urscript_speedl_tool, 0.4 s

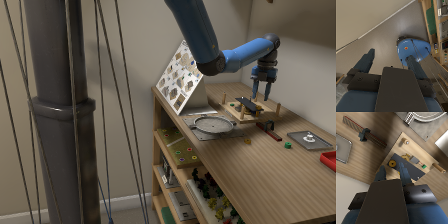R 405 394 1133, 0 100 0, -87 0 49, 38. L -478 393 1319, 0 100 0, 92 0 -40, 94. Base. Camera 1367, 1 39 92, 100 -4 0

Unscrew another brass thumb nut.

speedl(in_tool([-0.012, 0.001, 0.017, 0.00, 0.02, 0.03]), a=5) # right
rq_move(151) # right
speedl(in_tool([0.000, 0.000, 0.000, 0.00, 0.00, 0.00]), a=5) # left
rq_move(0) # left
set_base([0.000, 0.000, 0.000])
